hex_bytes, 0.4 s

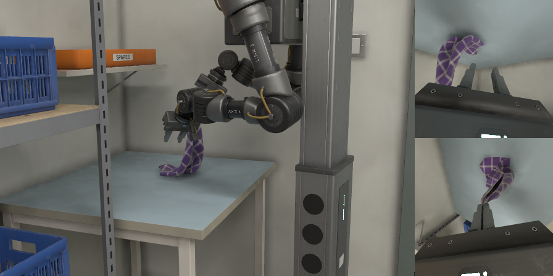R -40 212 1722, -54 84 -1, 84 54 1, 2. L -118 291 1586, -34 68 65, -93 -12 -36, 36. Base. Camera 1236, 0 18 98, 100 1 0

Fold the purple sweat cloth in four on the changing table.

78F98C8857977F2B67FE2800800800800800800ABC800800800
